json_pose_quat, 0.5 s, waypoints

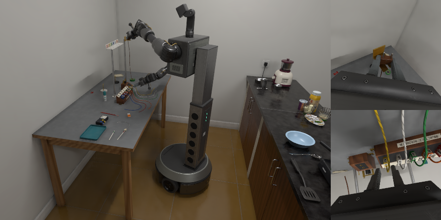R 626 -7 853, 79 36 -50, -41 91 0, 30. L 802 -136 1282, 82 -29 -50, -33 -94 0, 29. Base. Camera -813 1625 1689, 49 -75 -45, -83 -56 4
{"right": {"position": [0.626, -0.007, 0.853], "rotation": [0.491, -0.182, 0.845, 0.105], "gripper": 0.030}, "left": {"position": [0.802, -0.136, 1.282], "rotation": [0.085, 0.853, -0.146, 0.494], "gripper": 0.029}, "base": [0.000, 0.000, 0.000]}

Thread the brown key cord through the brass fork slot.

{"left": {"position": [0.802, -0.136, 1.281], "rotation": [0.084, 0.853, -0.146, 0.494], "gripper": 0.001}}
